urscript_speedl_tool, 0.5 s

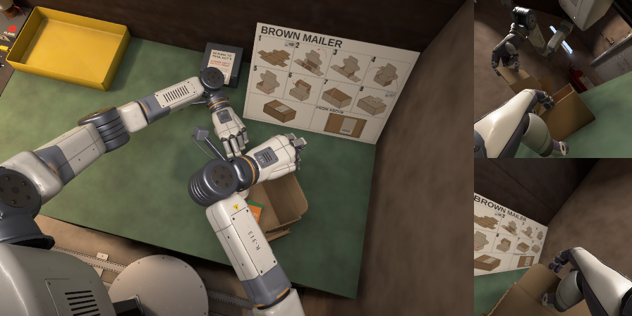R 106 715 256, 35 91 21, 79 -41 45, 46, tips 15 16 124, 24 77 126, 6 77 125, -10 40 66, -21 39 60. L -5 926 324, 25 73 -63, -27 68 68, 75, tips 15 -2 124, 24 -92 126, 6 -92 125, -10 -41 66, -22 -39 59. Base. Camera 1871, 1 94 33, 100 -1 0

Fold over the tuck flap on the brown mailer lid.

speedl(in_tool([0.000, 0.000, 0.000, 0.00, 0.00, 0.00]), a=5) # right
rq_move(177) # right
set_thumb([0.000, 0.013, 0.000]) # right
set_index([0.000, -0.023, 0.000]) # right
set_middle([0.000, -0.017, 0.000]) # right
set_ring([0.000, 0.000, 0.000]) # right
set_little([0.000, 0.000, 0.000]) # right
speedl(in_tool([0.000, 0.000, 0.000, 0.00, 0.00, 0.00]), a=5) # left
rq_move(96) # left
set_thumb([0.000, 0.000, 0.000]) # left
set_index([0.001, 0.002, -0.001]) # left
set_middle([0.000, 0.000, 0.000]) # left
set_ring([0.000, 0.000, 0.000]) # left
set_little([0.000, 0.000, 0.000]) # left
set_base([0.000, 0.000, 0.000])
